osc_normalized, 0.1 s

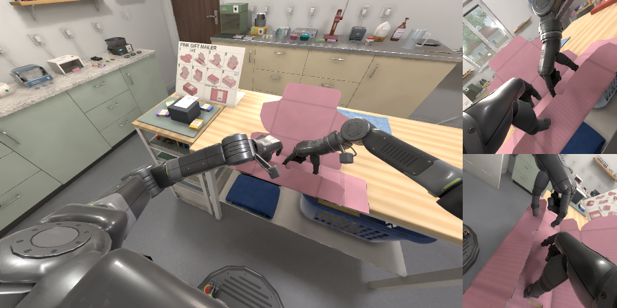R 536 -34 863, -8 2 -100, 6 100 1, 70, tips 14 -12 122, 16 102 125, 6 43 74, -10 40 66, -21 39 60. L 500 64 908, 29 -13 -95, -86 39 -32, 29, tips 15 -17 124, 15 -77 125, 6 -44 75, -10 -40 66, -22 -39 59. Base. Head 24 44. Camera 95 34 1354, 61 29 -73, 41 -91 -2

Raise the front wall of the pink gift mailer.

[0.002, 0.000, -0.002, 0.000, 0.000, 0.000, -0.15, 0.000, 0.000, 0.000, 0.000, 0.000, 0.000, 0.000, 0.000, 0.000, 0.000, 0.000, 0.000, 0.000, 0.000, 0.000, -0.054, -0.001, 0.038, -0.006, -0.012, -0.004, 0.77, 0.000, 0.000, 0.000, 0.000, 0.000, 0.000, 0.000, 0.000, 0.000, 0.000, 0.000, 0.000, 0.000, 0.000, 0.000, 0.000, 0.000, 0.000, 0.000, 0.000]
